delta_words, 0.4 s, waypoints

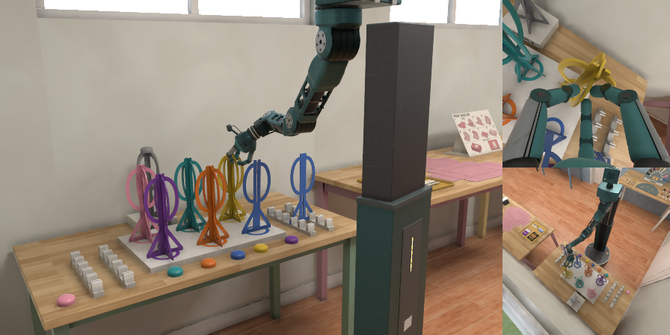R -73 406 1932, -39 76 52, 82 3 57, 17, tips 0 -20 152, 14 8 151, -13 7 150. Base. Camera 1416, -1 22 98, 100 2 0

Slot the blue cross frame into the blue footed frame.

R right 10 up 14 near 9 cw 1 open 8t500499500i504502501m496502502 B500500500
